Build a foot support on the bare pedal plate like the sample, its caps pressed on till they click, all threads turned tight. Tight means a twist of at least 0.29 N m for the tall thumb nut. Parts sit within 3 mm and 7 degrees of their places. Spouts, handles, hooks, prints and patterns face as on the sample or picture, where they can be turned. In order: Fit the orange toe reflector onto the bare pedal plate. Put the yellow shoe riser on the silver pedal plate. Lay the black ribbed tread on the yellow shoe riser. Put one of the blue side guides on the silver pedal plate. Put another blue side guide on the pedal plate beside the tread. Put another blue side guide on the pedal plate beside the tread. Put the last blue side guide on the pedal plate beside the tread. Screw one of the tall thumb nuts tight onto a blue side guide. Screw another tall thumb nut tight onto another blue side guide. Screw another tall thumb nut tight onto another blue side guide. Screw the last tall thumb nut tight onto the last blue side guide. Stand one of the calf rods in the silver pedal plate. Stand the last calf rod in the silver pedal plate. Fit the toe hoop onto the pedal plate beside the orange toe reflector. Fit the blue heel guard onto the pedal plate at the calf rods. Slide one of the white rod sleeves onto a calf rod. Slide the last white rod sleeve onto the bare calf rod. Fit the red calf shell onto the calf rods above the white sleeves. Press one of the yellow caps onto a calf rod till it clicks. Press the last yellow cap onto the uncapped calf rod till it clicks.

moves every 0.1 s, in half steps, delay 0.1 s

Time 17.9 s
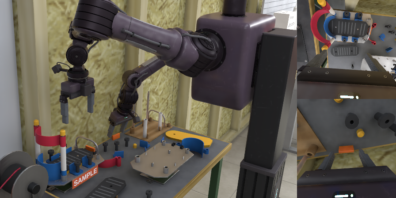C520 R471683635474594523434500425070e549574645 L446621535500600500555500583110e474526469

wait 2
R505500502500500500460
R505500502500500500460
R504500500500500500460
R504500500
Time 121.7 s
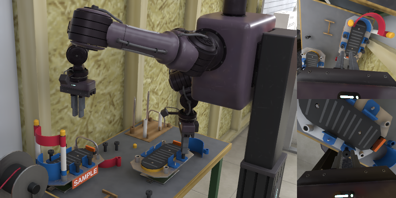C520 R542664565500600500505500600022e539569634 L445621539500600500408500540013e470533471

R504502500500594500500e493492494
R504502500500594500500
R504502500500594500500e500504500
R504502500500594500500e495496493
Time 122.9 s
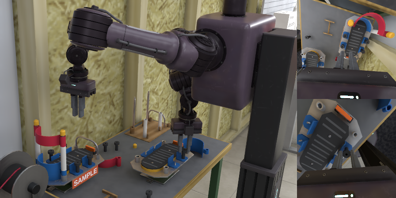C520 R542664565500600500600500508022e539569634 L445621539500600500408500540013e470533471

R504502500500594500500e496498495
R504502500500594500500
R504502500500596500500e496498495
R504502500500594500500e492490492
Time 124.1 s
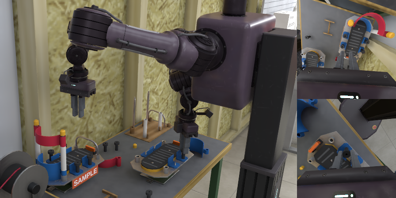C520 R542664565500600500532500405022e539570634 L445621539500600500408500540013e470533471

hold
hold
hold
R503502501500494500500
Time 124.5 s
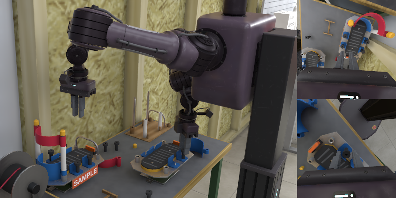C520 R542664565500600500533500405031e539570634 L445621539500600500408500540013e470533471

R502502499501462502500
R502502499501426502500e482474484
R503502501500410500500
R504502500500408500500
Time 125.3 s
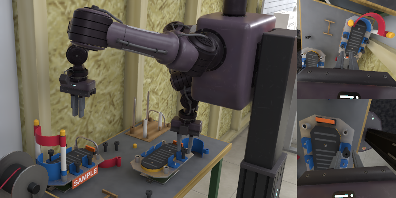C520 R542664565500600500596500473031e535562631 L445621539500600500408500540013e470533471

R503502501
R503502503501500502469
hold
hold
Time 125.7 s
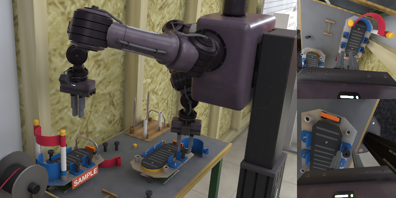C520 R542664565500600500598500481031e535561631 L445621539500600500408500540013e470534471

hold
hold
hold
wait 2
R504502498500534500500
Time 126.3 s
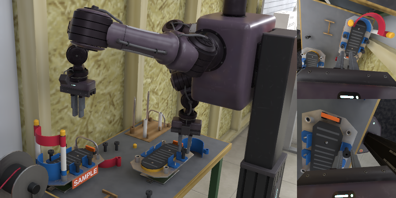C520 R542664565499600500598501481022e535561631 L445621539500600500408500540013e470534471

R504502498500568500500
R504502498500584500500
R504502498500580500500e508522508
R504502498500552500500
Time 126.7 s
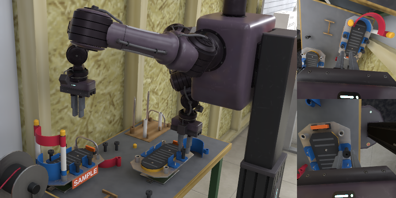C520 R542664565499600500580501439022e536565632 L445621539500600500408500540013e470534471

hold
hold
R504502498498506501500
hold
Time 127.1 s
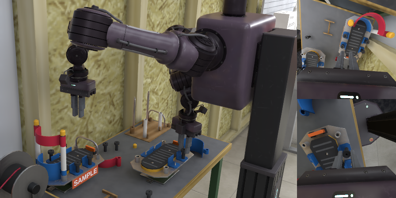C520 R542664565499600500570501429022e537567632 L445621539500600500408500540013e470533471

hold
R504502500498552501500
R504502500500590500500e509522505
R504502500500568500500
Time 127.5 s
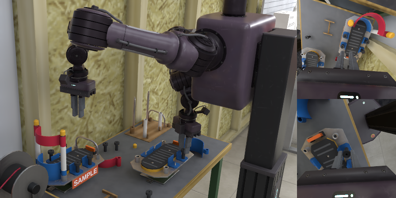C520 R542664565499600500552501414022e538568633 L445621539500600500408500540013e470533471

R504502500500528500500
hold
hold
R504502498500508500510
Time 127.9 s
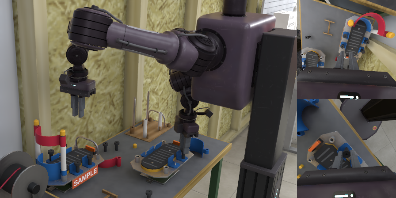C520 R542664565499600500535501406021e539570634 L445621539500600500408500540013e470533471

hold
hold
hold
hold
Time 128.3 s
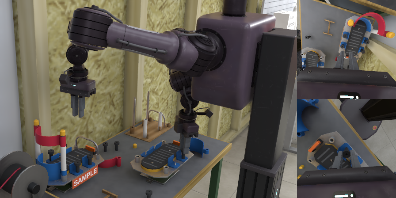C520 R542664565499600500534501406024e539570634 L445621539500600500408500540013e470533471

R503502501500502500500
hold
hold
hold
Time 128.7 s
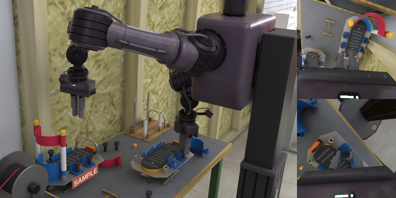C520 R542664565500600500533500406031e539570634 L445621539500600500408500540013e470533471

hold
R503492501 L508506508500492500500
R502482506500502500500 L512512517500482500536
R499474524500506500500 L519522533500468500500
R496468547500512500500e517450534 L527532547500452500500
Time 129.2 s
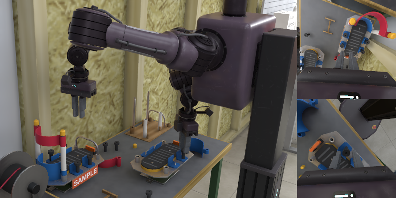C520 R541662565500600500532500405031e539569635 L445622540500600500406500534013e470534473

R491462576500520500500e535428557 L534542564500436500500
R487458597500528500500e561428572 L537552576500422500500
R483456607500530500500 L541556585500414500500
R483456612500530500500 L543558586500412500500
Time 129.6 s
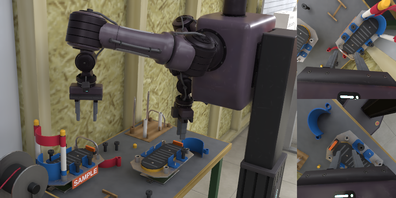C520 R539653580500600500518500402031e549556648 L451631553500600500401500488049e465537485

R484456614500532500500 L544560583500410500500
R483454612500532500500 L543560584501408502500
R483454612500532500500 L543558584501410502500
R484454614502532499500e563472514 L542558582500410500500
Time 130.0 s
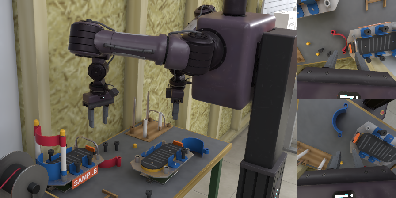C520 R533643605500600499494499400031e574546663 L459644573500600500431500428049e463548505

R484456614502532499500e545458504 L541560585500410500500
R482454615502532499500e530456498 L541560585501410502500
R482454615500532500500e521472498 L541558580501412502500
R485456611500532500500e504472494 L539558575500418500500
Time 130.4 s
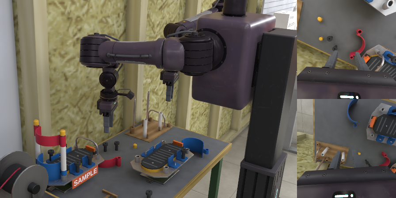C520 R528633629500600500470500405031e592539666 L467658592500600500492500400049e467561524

R486458604502530499500e488468492 L533558562500434500500
R487462591502526499500e478478494 L525554544501452502500
R492474562502518499500e470486496 L513544525501472502500
R498486536502510499500e466490497 L506532508500488500500
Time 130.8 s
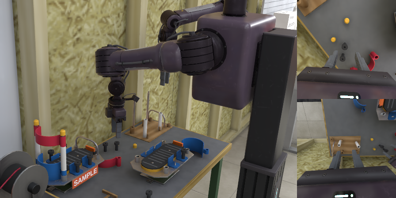C520 R524623652500600499449499414031e598534665 L474670606500600500542500409049e477572538

R501494517e466492497 L504516500
R502500506501502502500 L506504498503500501500
L506500498
R506502499500500500500
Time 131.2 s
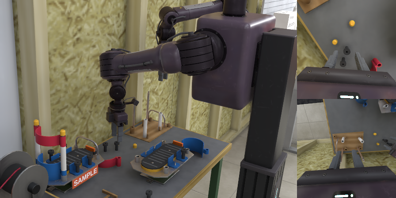C520 R523621657500600500445500416031e598533665 L474675607500600500547500412049e479574540

L504502498
L504514498
L506526498498500501500
L506528498
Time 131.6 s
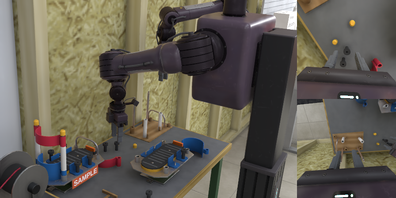C520 R523621657500600500445500416031e598534665 L474676607500600501547501412049e479575540

L504524498
L503514497
hold
hold
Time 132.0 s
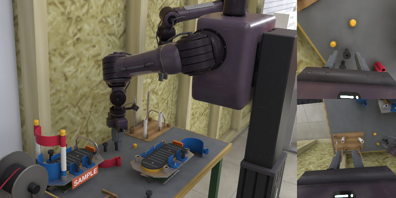C520 R523621657500600500445500416031e598534665 L474681607500600500547500411049e481578541

L506500498500500500460
L506500498500500500460
L504500498500500500460
hold
hold
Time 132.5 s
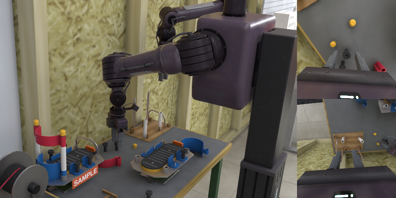C520 R523621657500600500445500416031e598534665 L474681607500600500547500411048e481578541

L506500498500500500460
hold
hold
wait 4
L504486498
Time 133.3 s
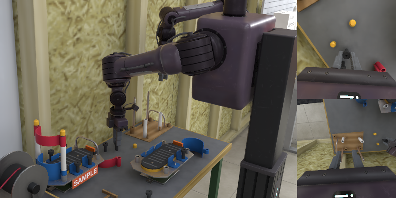C520 R523621657500600500445500416031e598534665 L474681607500600500546500411022e481578541

L506472498498498501500
L510468493498492501500
L520470487500482500500
L540470476500460500500
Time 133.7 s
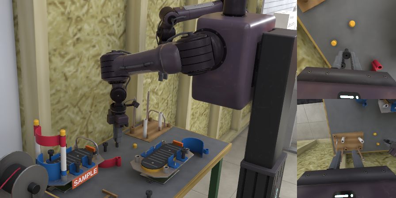C520 R523621657500600500445500416031e598534665 L475676607500600500549500413022e479576540

R504500500 L559468464500440500500e480504467
L578466453499422498500
L589462449497408499500
L589464449498406501500
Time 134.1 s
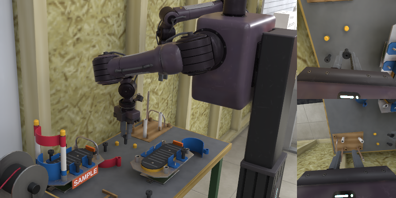C520 R523621657500600500445500416031e598533665 L486669600500600501580500441022e474576532

L583466451498410501500e493514475
L579468455499416498500e490488487
L574468460499422498500e483460496
L560474468498438501500e486458504
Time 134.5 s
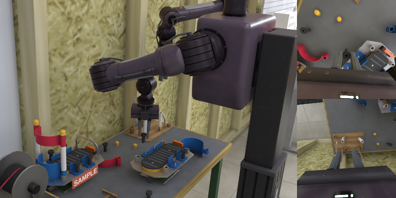C520 R523621657500600500445500416031e598533665 L505661589500600501600500504022e473579527

L544484475497456499500e490466502
L525500487497474499500e492478497
L511512495e493488494
L504514500500498500500e493496490
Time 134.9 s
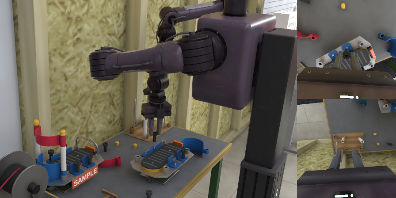C520 R523621657500600500445500416031e598533665 L514657584500600500592500539022e472571530

hold
hold
hold
L506508498e493494490
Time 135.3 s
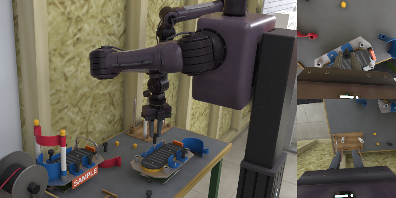C520 R523621657500600500445500416031e598533665 L514659584500600500592500539022e472571531

L506516498e494494492
L504516500e494494492
L503514501e494492492
L503512501e495490493
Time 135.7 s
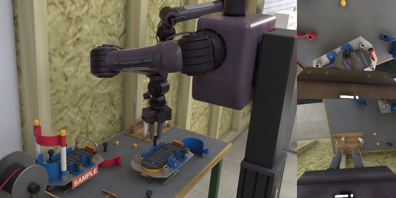C520 R523621657500600500445500416031e598534665 L514661584500600500592500539022e472569532

L503512501e496492495
Le494494492
hold
L504500500
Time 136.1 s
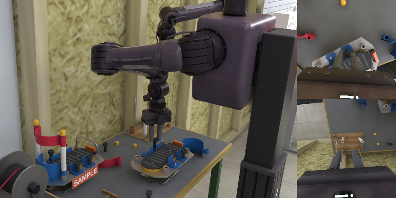C520 R523621657500600500445500416031e598533665 L514663584500600500592500539022e472568533

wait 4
L504500498
hold
hold
L506502498
L506504498
hold
hold
L504504498500548500500
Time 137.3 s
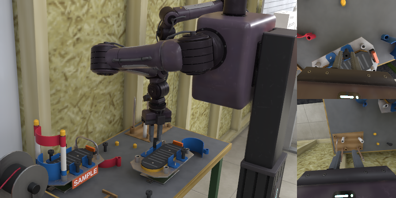C520 R523621657500600500445500416031e598533665 L514663584500600500592500539022e472568533

L504502498500594500500
L504502498500610500500e494466501
L504502498500612500500
L504502498500614500500
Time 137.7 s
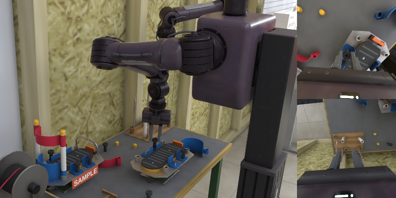C520 R523621657500600500445500416031e598533665 L514663584500600500597500475022e473563535

L504502498500614500500e500466504
L504502500500612500500
L504502500500612500500
L504502500500612500500e506466508
